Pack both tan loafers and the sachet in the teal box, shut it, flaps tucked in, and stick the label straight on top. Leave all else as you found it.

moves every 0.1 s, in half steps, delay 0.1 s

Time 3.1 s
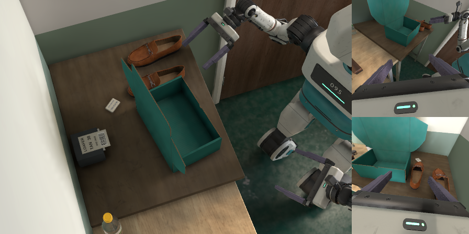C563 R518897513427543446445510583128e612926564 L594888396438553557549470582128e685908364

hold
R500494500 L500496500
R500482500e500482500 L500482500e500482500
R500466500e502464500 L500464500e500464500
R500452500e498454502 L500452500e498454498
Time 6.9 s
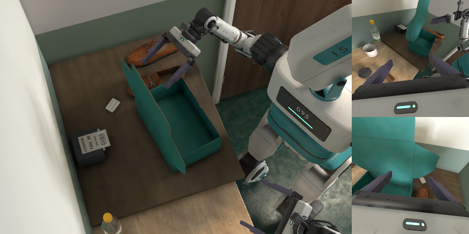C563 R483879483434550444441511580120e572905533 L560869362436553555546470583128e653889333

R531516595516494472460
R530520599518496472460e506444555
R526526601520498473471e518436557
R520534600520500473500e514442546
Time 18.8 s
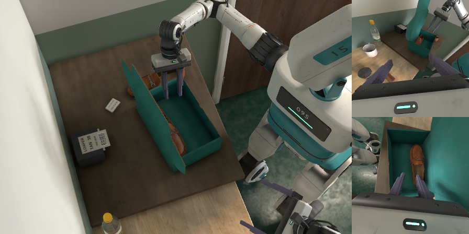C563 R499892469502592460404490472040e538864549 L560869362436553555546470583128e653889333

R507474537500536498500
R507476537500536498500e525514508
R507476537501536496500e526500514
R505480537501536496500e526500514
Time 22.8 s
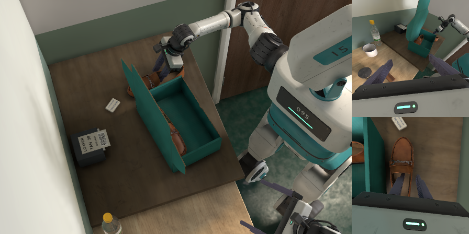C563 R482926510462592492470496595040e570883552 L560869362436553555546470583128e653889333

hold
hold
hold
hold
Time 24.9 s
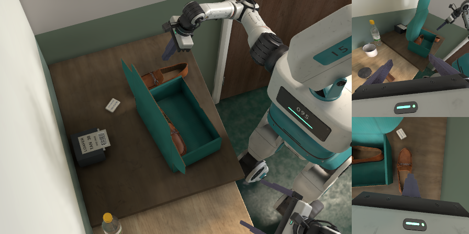C563 R491900513462592492470496595000e568879554 L560869362436553555546470583128e653889333

hold
hold
hold
R501510506500498500500
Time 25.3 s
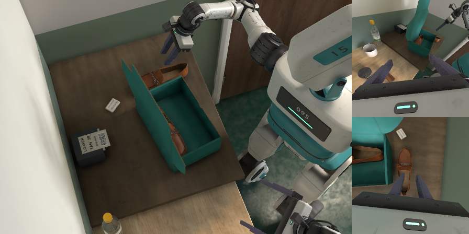C563 R491900513462592492470496595040e568879554 L560869362436553555546470583128e653889333

R504528513500494500500
R500544514500494500500
R493552509500496500500
R488554502
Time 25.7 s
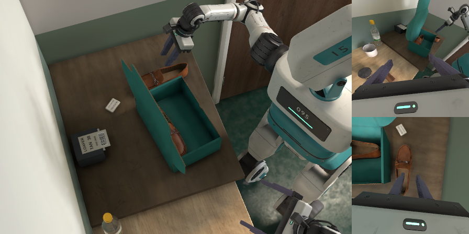C563 R491906515462592491467496594040e573881553 L560869362436553555546470583128e653889333

R486554498
R484552496
R484552496
R484548496
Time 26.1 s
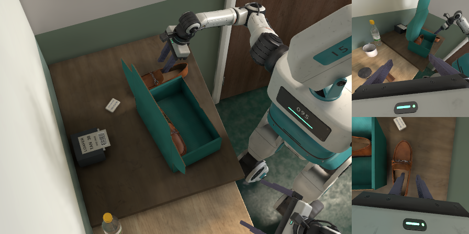C563 R488918515462592490466496594040e576884552 L560869362436553555546470583128e653889333

R486540498
R490528499
hold
hold
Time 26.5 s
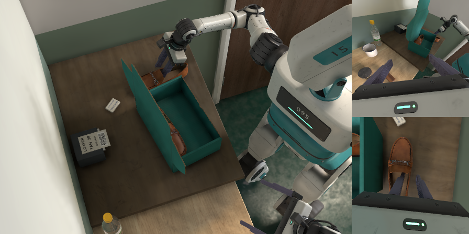C563 R485926514462592490466496594040e576885551 L560869362436553555546470583128e653889333

hold
hold
R500500500500500500460
hold
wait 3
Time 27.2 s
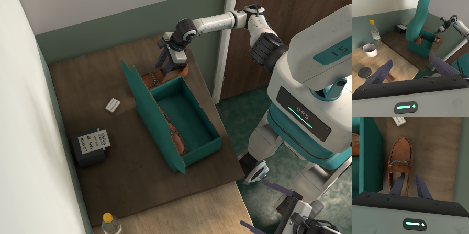C563 R485926514462592490466496594028e576886551 L560869362436553555546470583128e653889333

hold
hold
hold
hold
hold
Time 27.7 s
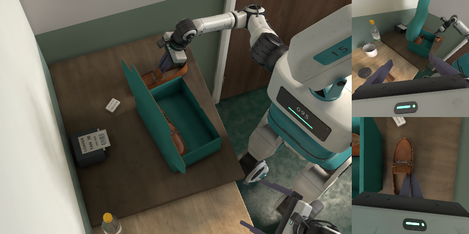C563 R485926514462592490466496594006e576886551 L560869362436553555546470583128e653889333

R508480503
R516456504
R520434505
R523424507
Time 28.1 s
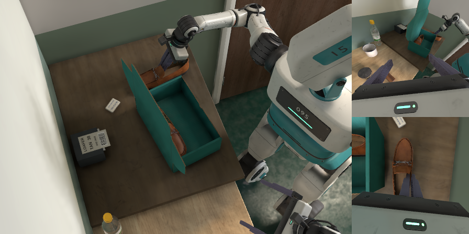C563 R487920515463592491466496594006e576885552 L560869362436553555546470583128e653889333

R523420509
R523424509
R519438507
R514456504
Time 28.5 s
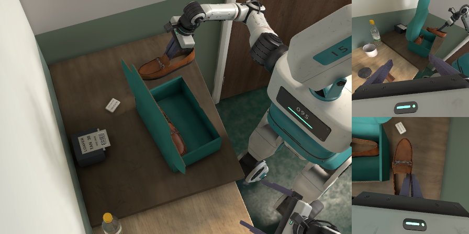C563 R493904517462592491466496594006e575882553 L560869362436553555546470583128e653889333

R506476503
R502490500
hold
hold
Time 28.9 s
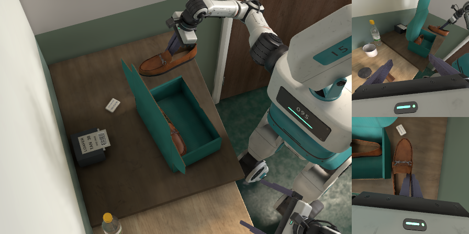C563 R494900518462592491466496594006e573881554 L560869362436553555546470583128e653889333

R505492491498490502500
R513484480498480502500
R520476471498474500500
R523470463496468499500
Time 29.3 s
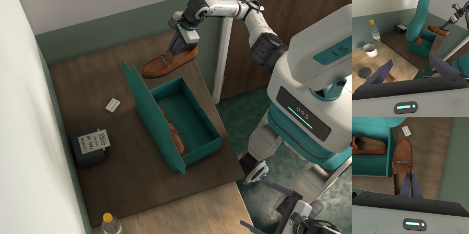C563 R496898515463592487457496590006e573881554 L560869362436553555546470583128e653889333

R526468461496466499500
R526468461496466499500
R524470461496464499500
R522474459496464499500
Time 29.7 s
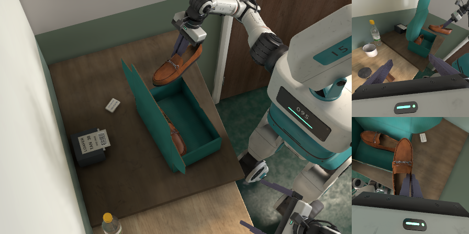C563 R501891506469592476435498576006e569879554 L560869362436553555546470583128e653889333

R520478458498464500500e477482505
R516480456498464500500e473482504
R513484453498466500500
R511490453498466500500
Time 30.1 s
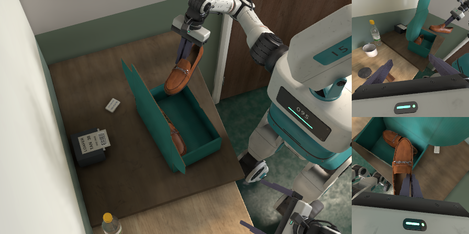C563 R505886497477592468417499555006e563876555 L560869362436553555546470583128e653889333

R507494452498464502500
R505498452498464500500
R501502450498464500500
R497504449498464500500
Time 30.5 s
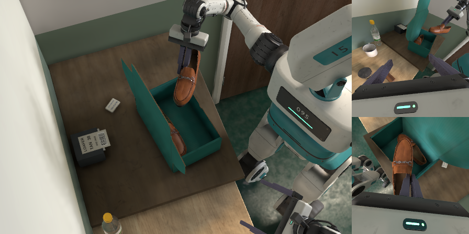C563 R507886487487592463405499531006e556873554 L560869362436553555546470583128e653889333

R495506449498466502500
R495508449500466502500
R495508447500464502500
R493508447500464500500
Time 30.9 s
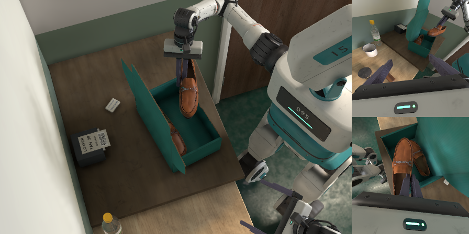C563 R506888475497592461400498504006e547868553 L560869362436553555546470583128e653889333

R493510449500466500500
R493510451498466502500
R495508451498466502500
R497506453500468500500
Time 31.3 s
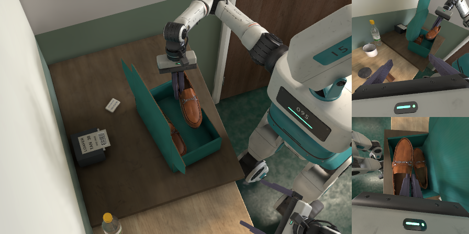C563 R504891464507592462403497477006e536859550 L560869362436553555546470583128e653889333

R495506463500474500500
R497504475498482500500
R500500488498492500500
hold
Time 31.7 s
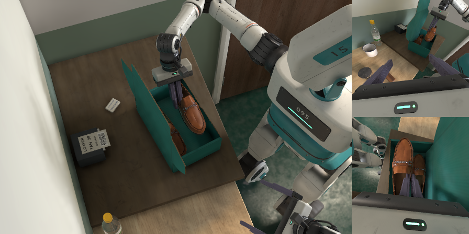C563 R503892457513592464408497461006e528851545 L560869362436553555546470583128e653889333

R500498500
hold
R500500500
R504506503
R508518503
R506536503
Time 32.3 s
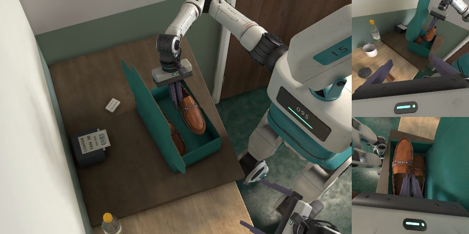C563 R504893457513592464408497461006e528851545 L560869362436553555546470583128e653889333

R502550502500498498500
R500556500
R500556500
R500556500e509518505
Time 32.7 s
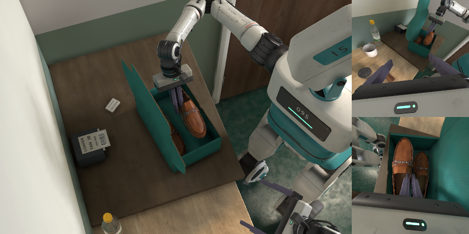C563 R504903457514592464408498460006e530853547 L560869362436553555546470583128e653889333

R502558500e508518503
R500556500
R500556502
R500550502
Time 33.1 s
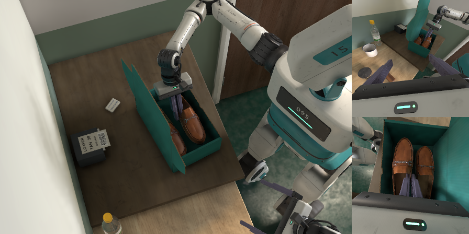C563 R504916457513592464408498460006e531856547 L560869362436553555546470583128e653889333

R502540500
R502522500
hold
R500498500
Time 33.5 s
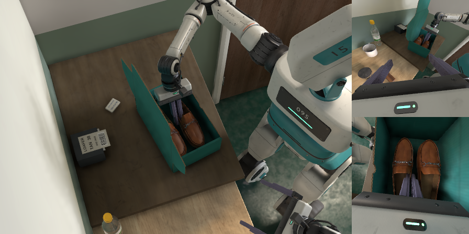C563 R504925457513592464408498460006e531856547 L560869362436553555546470583128e653889333

hold
R500500500500500500519
hold
hold
hold
